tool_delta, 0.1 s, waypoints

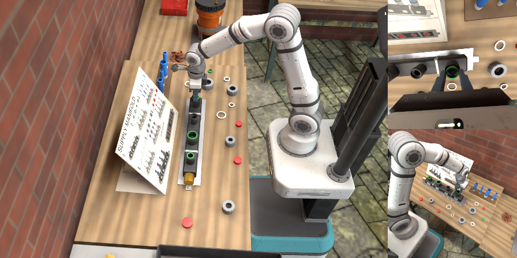R 16 1164 1121, 0 100 0, 7 0 100, 32. Base. Camera 1276, 1 78 63, 100 -1 0

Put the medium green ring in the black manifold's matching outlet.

R501499508500500500496 B500500500
